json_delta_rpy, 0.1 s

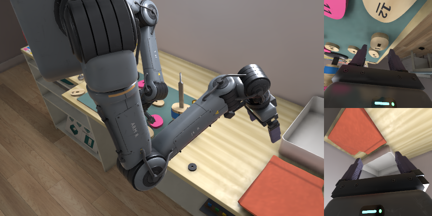R 469 -215 287, 34 0 -94, 0 100 0, 94. L 135 287 48, -28 54 -79, -89 -45 0, 61. Base. Camera -22 -716 948, 24 72 -65, 93 -37 -7

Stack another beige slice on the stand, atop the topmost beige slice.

{"left": {"position": {"x": 0.1, "y": -0.4, "z": -5.1}}}
